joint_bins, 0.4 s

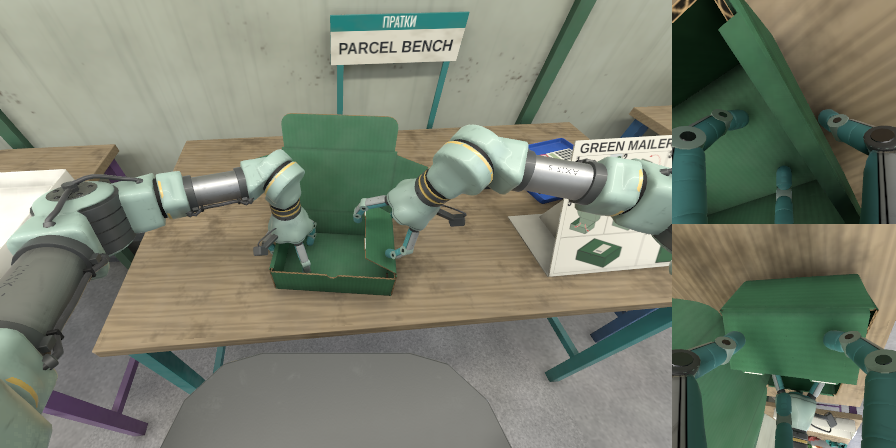R joints 82 42 -86 116 -127 77 93, 502 -96 135, 26 38 -89, -77 63 4, 89, tips 0 -53 147, 46 26 147, -45 26 146. L joints 75 24 -90 88 -132 97 122, 519 91 16, 0 -5 -100, 6 100 -5, 80, tips 0 48 147, 42 -25 146, -41 -24 146. Torso joints 358. Base. Head 0 48. Camera 102 -2 591, 67 0 -74, 0 -100 0

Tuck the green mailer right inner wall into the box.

128 118 129 120 119 157 173 159 128 128 128 128 127 128 128 128 128 128 128 128 128 128 128 128 145 128 128 128 129 128 129 128 127 128 128 128 128 128 128 128
